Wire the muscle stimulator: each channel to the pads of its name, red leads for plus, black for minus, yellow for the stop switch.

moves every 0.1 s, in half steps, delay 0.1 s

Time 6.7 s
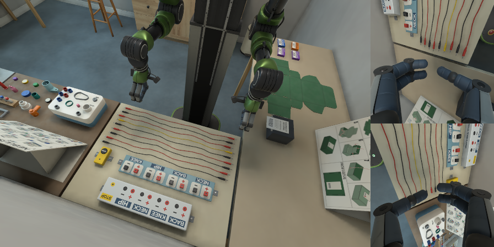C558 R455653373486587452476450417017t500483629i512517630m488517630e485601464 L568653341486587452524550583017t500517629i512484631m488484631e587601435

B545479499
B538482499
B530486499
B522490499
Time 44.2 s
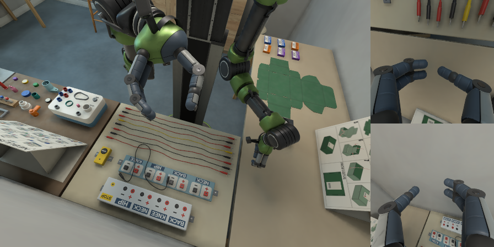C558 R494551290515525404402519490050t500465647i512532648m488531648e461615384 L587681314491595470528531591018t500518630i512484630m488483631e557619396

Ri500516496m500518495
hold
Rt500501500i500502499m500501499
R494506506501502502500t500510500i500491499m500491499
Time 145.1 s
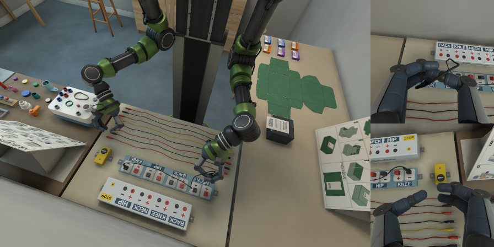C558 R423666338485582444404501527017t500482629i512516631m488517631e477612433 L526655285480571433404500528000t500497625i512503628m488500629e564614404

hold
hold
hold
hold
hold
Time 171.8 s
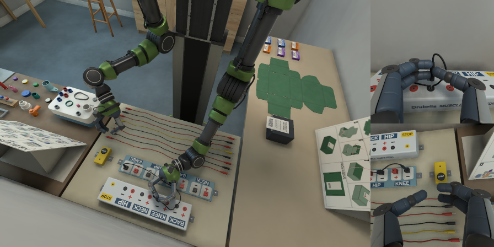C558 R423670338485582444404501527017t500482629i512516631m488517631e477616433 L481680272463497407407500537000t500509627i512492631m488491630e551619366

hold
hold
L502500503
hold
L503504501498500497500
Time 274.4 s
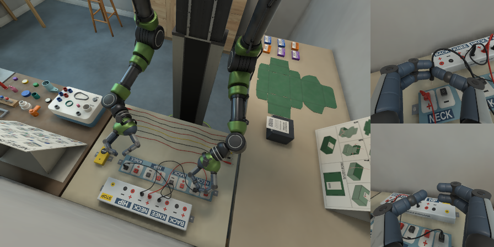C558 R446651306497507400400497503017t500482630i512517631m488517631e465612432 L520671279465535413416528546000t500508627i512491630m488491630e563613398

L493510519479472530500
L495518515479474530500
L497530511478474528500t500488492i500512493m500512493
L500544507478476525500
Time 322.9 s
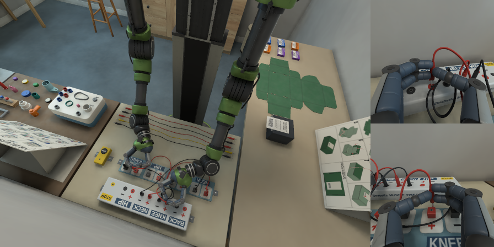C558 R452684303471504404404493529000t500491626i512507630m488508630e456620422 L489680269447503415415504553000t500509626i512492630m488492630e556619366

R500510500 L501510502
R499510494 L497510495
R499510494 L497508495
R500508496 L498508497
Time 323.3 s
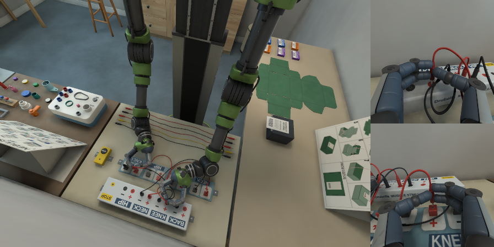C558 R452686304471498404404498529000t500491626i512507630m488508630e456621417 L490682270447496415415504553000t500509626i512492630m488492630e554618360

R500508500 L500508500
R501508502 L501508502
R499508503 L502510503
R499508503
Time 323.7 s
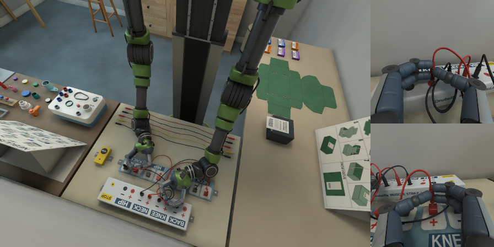C558 R452687303471498404404498529000t500491626i512507631m488508630e456621415 L489683269447495415415504553000t500509626i512492630m488492630e552617356

hold
hold
hold
hold
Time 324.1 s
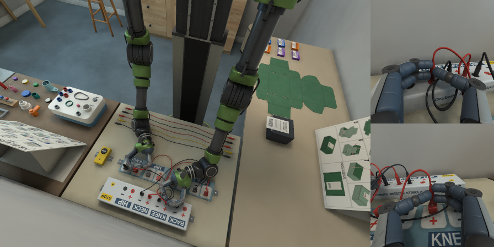C558 R452688303471498404404498529000t500491626i512507631m488508630e456621414 L489684269447495415415504553000t500509626i512492630m488492630e552616355

hold
hold
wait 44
Rt500517488m500483489 L499500503
R499500503502500499500t500514491i500487491m500487491 L499498503t500486491i500513491m500513492
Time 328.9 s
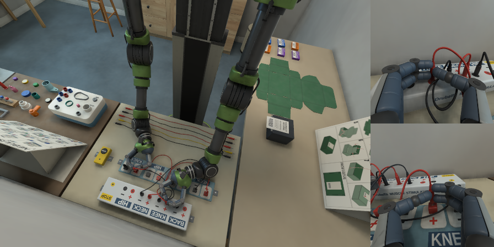C558 R452688303471498404404498529000t500491626i512507631m488508630e456621414 L489684269447496415415504553000t500509626i512492630m488492630e552616355

R500494500511500498500t500504498i500497496m500496496 L498496501505500497500t500496498i500503496m500503497
R499488498518500498500t500494503i500507500m500506500 L498492501510500494500t500506503i500493500m500494500
R499486498516500499500t500491504i500509500m500508500 L498490501515500493500t500509504i500491501m500492501
Rt500490505i500510501m500509501 L500486500515500493500t500511505i500490501m500492501
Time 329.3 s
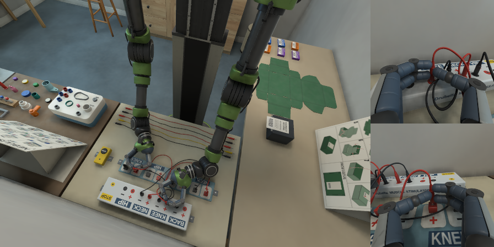C558 R452688303471503404404498529001t500491626i512508630m488509630e456621418 L489684269447499415415504553002t500509626i512491630m488490630e553617359

Rt500493503i500505501m500508501 L500490500511500495500t500509504i500495501
Rt500498501i500502500m500506501 Lt500506502m500498500
Rt500501499
Rm500505501
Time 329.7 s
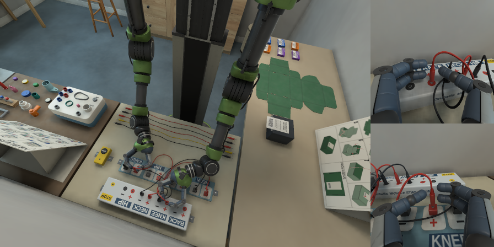C558 R452687303471507404404497529018t500481630i512517631m488516630e456620421 L489683269447507415415503553020t500520631i512483631m488483631e556619366

Lt500501500m500501500
Rm500505502 Lt500499500
hold
Lt500498499
Rm500504502
Lt500498499
Rm500504502
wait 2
L498500501
R496500500t500504500i500496500m500498501 L497500499t500496500i500505500m500504500
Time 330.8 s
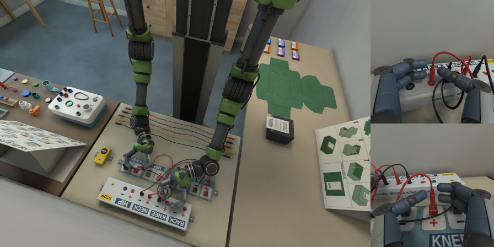C558 R452686303471507404404497529017t500482629i512517631m488517631e456620421 L489683269447507415415503553017t500518629i512483631m488484631e556619366

Rt500505500i500495500m500496500 Lt500495500m500505500
Ri500495500m500495500 Li500505500m500505500
Rt500505500i500495500m500495500 Lt500495501i500505500m500505500
Rt500499500i500495500m500495500 Lt500495500i500505500m500505500
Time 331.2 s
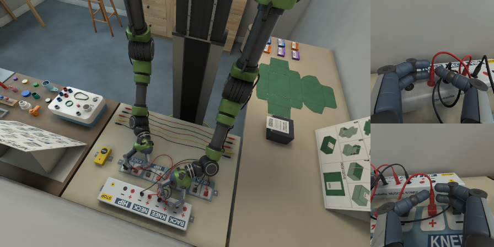C558 R452687303471507404404497529009t500487629i512512631m488512630e456620421 L489683269447507415415503553008t500513629i512488631m488488631e555619365

Rt500499500i500495500m500495500 Lt500501500i500505500m500500499
Ri500495500m500500499 Lt500498499i500501499m500502499
Ri500495500m500501500 Lt500490493i500507495m500508495
Rt500504498i500497498m500497498 Lt500481487i500513492m500515492
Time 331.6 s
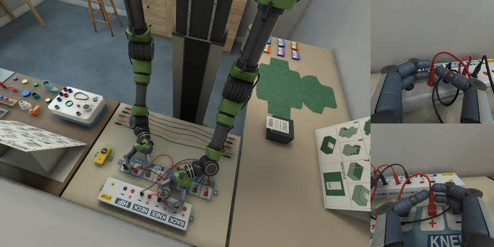C558 R452687303471507404404497529006t500485630i512508631m488509631e456620421 L489683269447507415415503553006t500513630i512491631m488488631e555619365

Rt500513492i500492494m500490495 Lt500478481i500517488m500519488
Rt500517488i500489491m500486492 Lt500479483i500517489
Rm500488493 Lt500481486i500515491m500517490
R501500502i500489493 Li500515491
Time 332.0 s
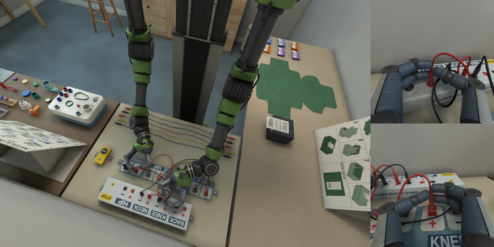C558 R452686303471507404404497529002t500488628i512506630m488508630e456620421 L489682269447507415415503553001t500509627i512492630m488490630e555619365

R502502503t500516489i500488492m500487492 L502504503t500481485i500516490m500518489
R503506505t500517487i500486491m500485491 L502506503
R501514506t500519486i500485490m500483490 L505514504
R500520507 L506520506
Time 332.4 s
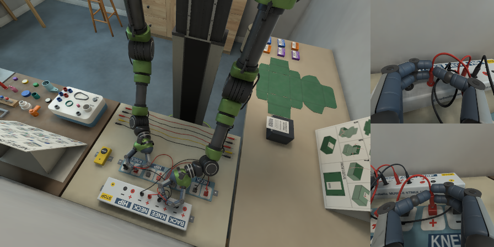C558 R452687303471506404404497529001t500489627i512505629m488508630e456620421 L489683269447506415415503553001t500509627i512492630m488490630e555619365

R500524507 L507526507
R499528510503500501500 L507528507
R499526510 L507528507
R499522510 L507522507
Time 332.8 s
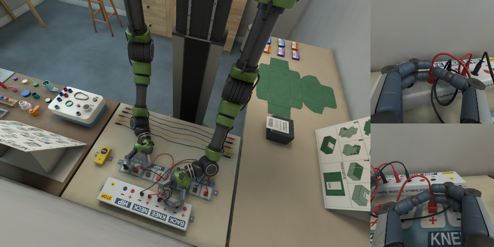C558 R452688303471506404404497528001t500489627i512506629m488508630e456620418 L489684269447506415415503553001t500509627i512492630m488490631e554618362

R500514507 L506514506
R499506506 L505506504
R499502503t500513491i500490493m500489492 L502502503t500487490i500511493m500512492
R501500502t500502498i500502498m500500497 L501502502t500498498i500500498m500502497
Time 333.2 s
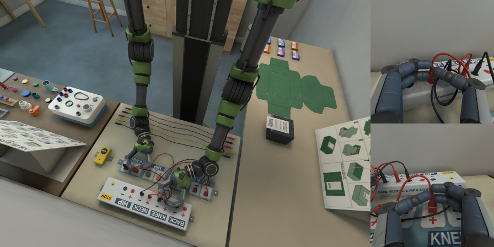C558 R452688303471506404404497528000t500489627i512506630m488508630e456621419 L489684269447506415415503553001t500509627i512491630m488490631e554618362

Rt500494502i500510501m500507500 L501502502t500507502i500493501m500495500
Rt500493503i500511501m500508500 Lt500509502i500492501m500494500
R499500503t500493503i500510501m500508500 Lt500509502i500492501m500494500
Ri500506501m500505501 Lt500507502i500496500
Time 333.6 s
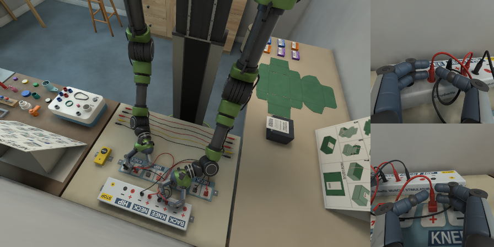C558 R452689303471507404404497528010t500485628i512513630m488513630e456621420 L489685269447507415415503553011t500514628i512487630m488486631e555619364

R498498501t500499501 Li500499500m500499500
Ri500504501m500503501
Rt500501500
R498498501i500503501 L499496503
R498488501m500502501e501490497 L498488501t500499500e501490502
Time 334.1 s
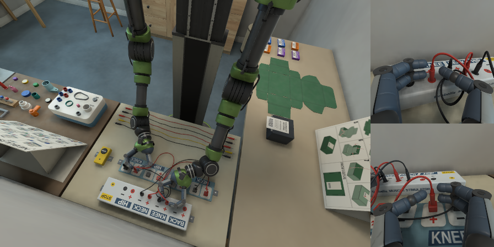C558 R452688303471507404404496529018t500482630i512517630m488517630e456620420 L489685269447507415415503553020t500520630i512483631m488483631e555619364

R497472499e501472497 L499472503e500472500
R499452498e500456500 L501454502t500498500e501456502
R499440498i500502502e500448504 L501440502e503450508
R500436500i500500501m500500501e500448507 L501438502t500499500e504450510
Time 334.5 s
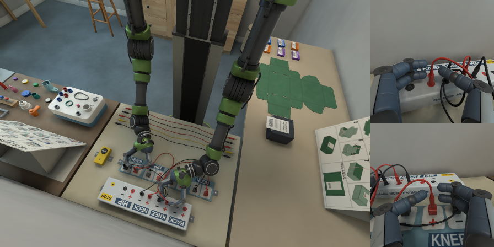C558 R452685303471507405404497529018t500482630i512518631m488518631e456617420 L489681269447507415415503553019t500519630i512483631m488483631e555615364

R501444502i500498500e501448502 L499444503e499450503
R501460502e500454488 L499462503t500499499e495450489
Ri500498499m500499500 Le494466487
Rm500499499
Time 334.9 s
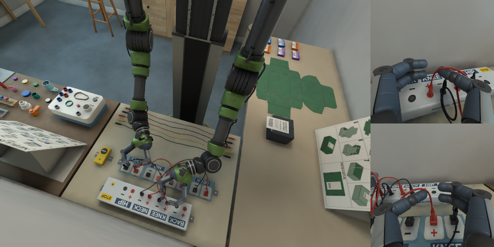C558 R452675303471507404404497529018t500483630i512518631m488518632e456608421 L489671269447507415415503553018t500518630i512483631m488483631e555607365

Rt500500499
Rm500499499
hold
hold
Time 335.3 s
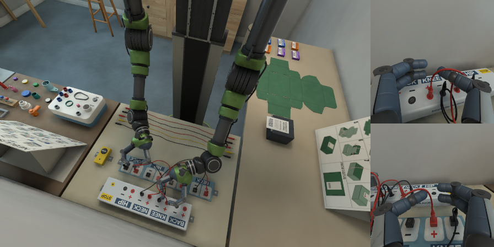C558 R452675303471507404404497528017t500483629i512517631m488517631e456607420 L489671269447507415415503553017t500517629i512483631m488483631e555605364

R503486508498500501500 L511498507498502497500
R503474517494498501500t500499500 L520498513496506493500
R507452531490494506500 L536498524493512488500
R506438543486488511500t500499501 L550498535489518483500t500500501
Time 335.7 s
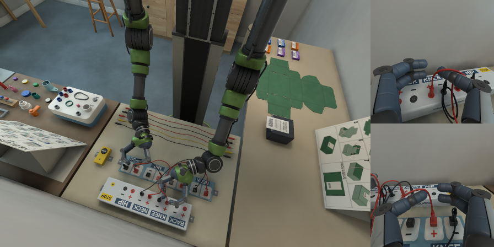C558 R452673304472506404404496528017t500483629i512517631m488517631e456607422 L490671270446507416416505554017t500517629i512483631m488483631e556605365

R494442551486484518500 L562498542489520479500
R480462550489482524500 L567500543491522475500
R463488547498482527500t500501500 L567500543492522472500
R453506541506480532500 L565500540493522469500t500499499
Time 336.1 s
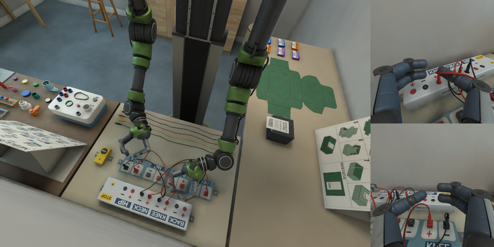C558 R452664311479497402403489521018t500481630i512517631m488517631e460605431 L499671276438509422424518562018t500518630i512483631m488483631e560606373

R446516538513480532500 L563500541494520468500
R448518537518480533500 L560500540495518465500
R451518535524480530500 L558500539498518466500t500499498
R455516533525480529500 L555498539498518466500
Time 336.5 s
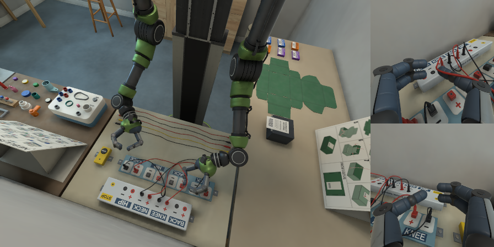C558 R444665318492499400405471508017t500482630i512517631m488517631e467605430 L510671283431518430437533570018t500518630i512483631m488483631e562607381

R458514531527480528500 L553500535499516465500t500500499
R460514527528480530500 L552500534501514464500t500500501
R464512525530480529500 L550500530503514463500
R465512524531480528500 L548500531503514463500
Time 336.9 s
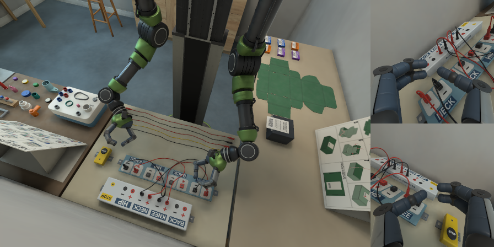C558 R437668323502512401410457493017t500482630i512517631m488517631e470605427 L519672289429530436451544575017t500517629i512483631m488483631e561607388

R469510522530480526500 L545500531504512462500
R471510521530480526500 L545500531505512464500
R472510522532480525500 L545502531507512462500
R474512526534482524500 L545504533510510463500
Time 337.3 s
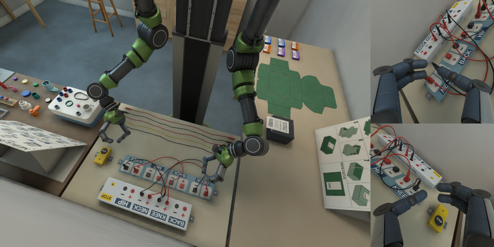C558 R431671327511533406422445471017t500482630i512517631m488517631e469605425 L528672294434549443470552580017t500517630i512483631m488483631e560606393

R477516535535484523500 L544512536513510464500
R481520545537486522500 L543516539514508465500
R485524554539486521500 L544522541517508466500
R487526558541488519500 L543526542518508465500
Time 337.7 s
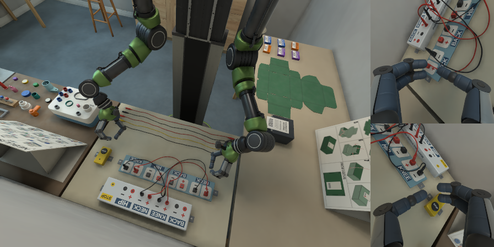C558 R427674332515551415432443454017t500482630i512517631m488517631e468605424 L535674299442564450485552584017t500517630i512483631m488483631e560606396

R488528560542488518500 L541528543519508467500
R489528559541488517500 L541526543519508467500
R488526557541488517500 L541526543519510467500
R488526557541488517500 L540526541521510466500
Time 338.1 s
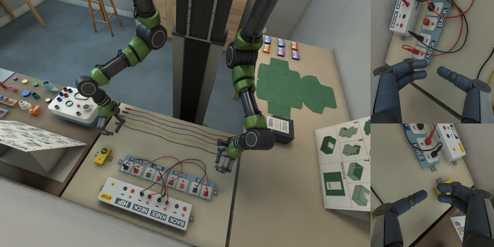C558 R425679342514571431442449436017t500482630i512517631m488517631e468605425 L543679307454579459499545589017t500517630i512483631m488483631e560606397

R489524554541488517500 L539526539522510467500
R489524554541488517500 L538526538520508468500
R490526551541486517500 L535526537520508468500
R490528549543486516500 L534528535521510470500
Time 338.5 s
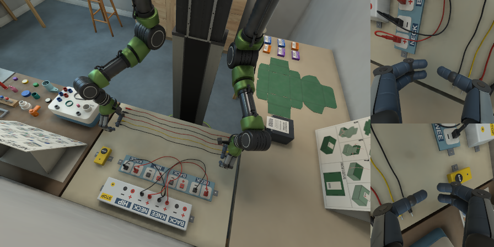C558 R423684353510588454453463420017t500482630i512517631m488517631e467606425 L551684315471592474513531594017t500517630i512483631m488483631e561606396

R491530546543486516500 L530530533524510471500
R493532542543486513500 L529532531524512471500
R493534538541486512500 L524532527524512473500
R494532532539486509500 L522532524520510476500
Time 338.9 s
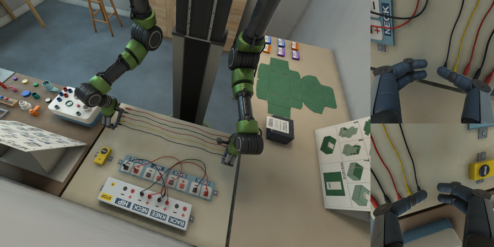C558 R421690362504597478463481409017t500482630i512517631m488517631e463606422 L557690321486598488523515596017t500517630i512483631m488483631e562606393

R495526527530488507500 L518524517517508482500
R497516518522492505500 L514518515513506487500
R497508511 L508508509507504493500
R500502507506498501500
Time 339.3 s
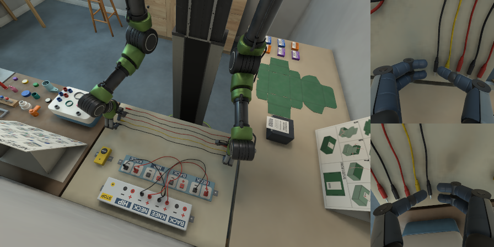C558 R420695367501600498470498405017t500482630i512517631m488517631e459607418 L560695324498600499529502596017t500517630i512483631m488483631e562607388

hold
R501500502 L499500503
hold
hold
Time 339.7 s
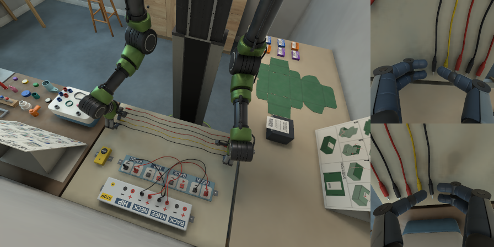C558 R420695368500600500471500404017t500482630i512517631m488517631e458607417 L561695325500600500530500595017t500517630i512483631m488483631e562607388

hold
L501500502
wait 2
R501512502500498500500 L501514502
R500526500500496500500 L501526502500498500500
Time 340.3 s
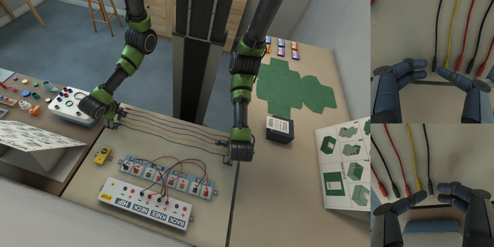C558 R420695367500600500471500404017t500482630i512517631m488517631e458607417 L561695325500600500530500595017t500517630i512483631m488483631e562607388

R500532500 L500532504
R500528500 L502528503
R501520502 L502526503
R501514502 L501526502
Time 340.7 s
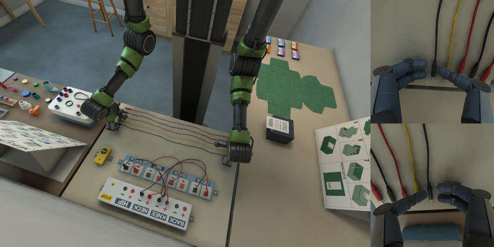C558 R420700367500600500472500404017t500482630i512517631m488517631e457607415 L561700325500600500530500596017t500517630i512483631m488483631e562607386

R502514503 L499522503
R503516505 L500520500t500497501i500504500m500504500
R502516503 L500520500i500505500m500505500
R501518502t500502501i500496500m500496500
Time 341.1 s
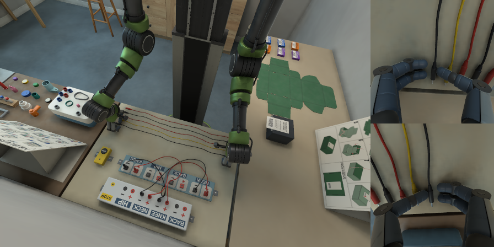C558 R420702368500600500472500404015t500484628i512516630m488516630e456607414 L561702325500600500529500596015t500516627i512484630m488484630e562607384

Rt500502502 L500514500t500498502i500504501m500504501
Ri500496501 L500510500i500504501m500504501
R502512499t500502502i500496501m500496501 L500508500t500498503
R502508499 L498506501t500503503i500504501m500499501
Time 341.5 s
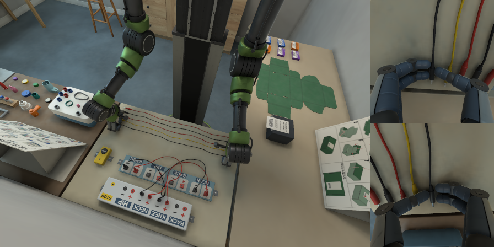C558 R420702368500600500472500404009t500487627i512513629m488513629e456607414 L561702325500600500529500596007t500512627i512489630m488489630e562607384

R502506499t500502502i500496501m500497501 L498504501t500502502i500499501m500499501
R501504502t500497502i500496501m500499501 Lt500500501i500500499m500501499
R501502502i500496501m500501501 L498502501t500498499i500501499m500503499
R501502502t500499501i500501500m500499500 L498500501t500497499i500502499
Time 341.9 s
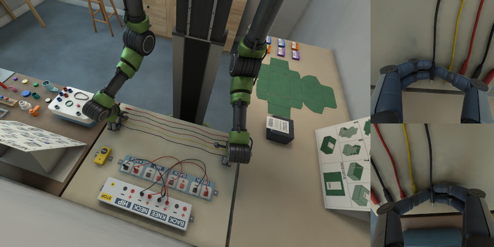C558 R420702368500600500472500404005t500488627i512510630m488511630e457607415 L561702325500600500529500596006t500513628i512491630m488489630e562607385

R502500503t500502499i500500499m500499499 L500492500t500497499i500503499m500503499
R502498503t500505498i500499498m500497498 L501480502t500497499
R501490502 L501464502t500497499m500503499
R501480502t500503499m500497499 L499456503
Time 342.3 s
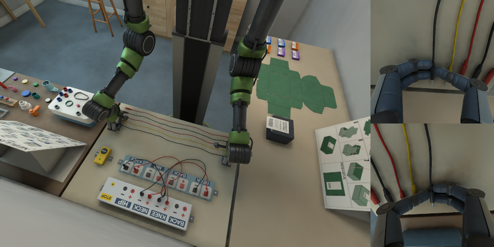C558 R420702368500600500472501404005t500488627i512510630m488511630e457607415 L561701325500600500529500596004t500512627i512491630m488490630e562607385

R501464502i500497499 L499464503t500497499i500503499
R501456502
R501464502t500503499m500497499
Lt500496498m500504498
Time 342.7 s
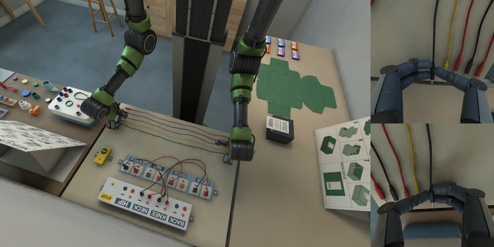C558 R420697368500600500472500404004t500489627i512509630m488510630e458607417 L561695325500600500529500596004t500511628i512491630m488490630e562607388

hold
hold
Rm500496499
R500498500498500501500t500506497i500495498m500495498 L500498500t500494497i500505497m500505497
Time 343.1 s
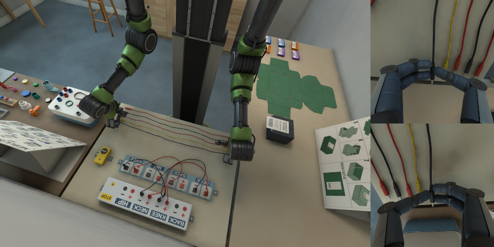C558 R420695368500600500472500404004t500489628i512509630m488510630e458607418 L561695325500600500529500596003t500511628i512491630m488491630e562607388

R500494493496500500500t500512492i500490495m500490494 L498494497497498502500t500488492i500510494m500510494
R500488481488502500500t500518486i500485491m500485490 L495488492493496507500t500483487i500515491m500515491
R501480464479502497500m500485490 L488478481485494517500t500486489i500513492m500513492
R501470445468504494500t500517487i500484489m500483489 L485470472479490523500t500488492i500512493m500512493
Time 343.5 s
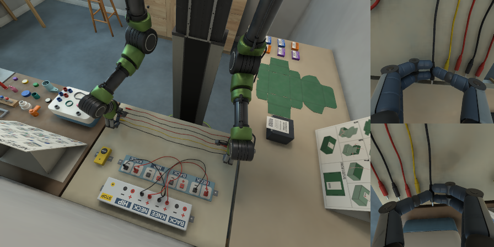C558 R420694366500600498472498404000t500491626i512508630m488509630e459607418 L560694324498600499529502596000t500509626i512492630m488491630e562607389

R501462431461504494500t500517488 L480464465475488528500m500513493
R502458423458504493500 L478462464473488529500t500487492i500512492
R507458425457504492500 L475462464474488530500t500487491i500513491m500514492
R515460429458504489500 L472464466472488531500
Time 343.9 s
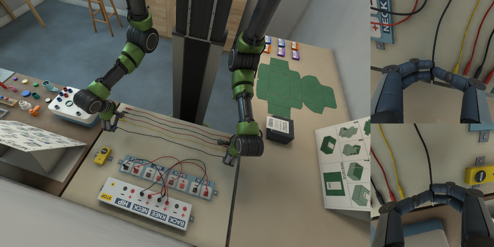C558 R420688355503597478470480407000t500491626i512508630m488509630e460607419 L557688318484598485521518596000t500509626i512492630m488491630e562606393

R527464441457504484500 L470470471475488532500t500486490i500514491
R537470453459504483500 L469474477476488534500
R545472462459504481500 L468476482478486537500t500485489i500514490m500515491
R549472465461506479500 L465480486479486539500
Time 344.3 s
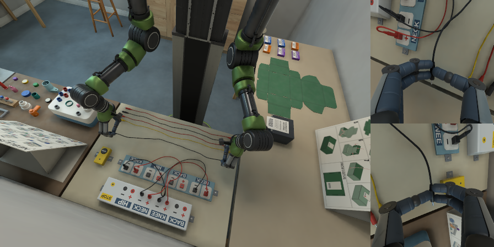C558 R424682343509589454465460415000t500491626i512508630m488509630e462606422 L551683312468590469509535593000t500509626i512492630m488491630e560606397

R551474465462506477500 L464480485479486539500
R551474465462506477500 L464480485480486536500t500484488i500515489m500516490
R553474464462506477500 L464482485480486536500
R554472462464506476500 L464482485480486536500
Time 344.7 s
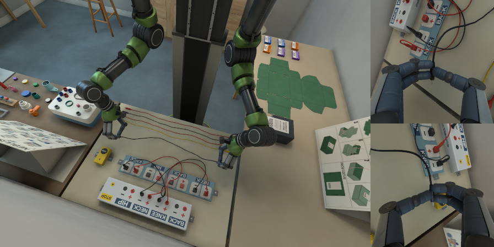C558 R433677336518574435457447427000t500491626i512508630m488509630e465606426 L544679309452576456492546588000t500509626i512492630m488491630e559605400

R556472461465506475500 L463480483480486536500t500483487i500516489m500517489
R557470459464506473500 L462480484481484538500
R557470459466506472500t500516489m500483488 L459480483481484538500
R560470460466506472500 L459480483483484537500
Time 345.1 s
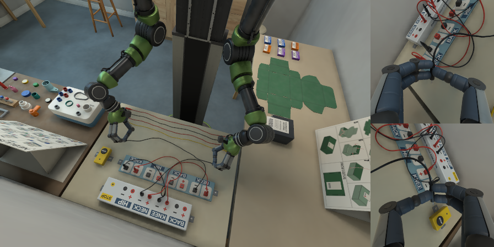C558 R442672328524556421446440441000t500491626i512508630m488509630e467605429 L538675306442559444474552581000t500509626i512492630m488491630e557605402

R561470457468506471500 L456478483483486537500
R562470456469506470500 L455478481484486538500
R564468455471508469500 L453476478482484539500
R562468456473508468500 L454478475485484540500
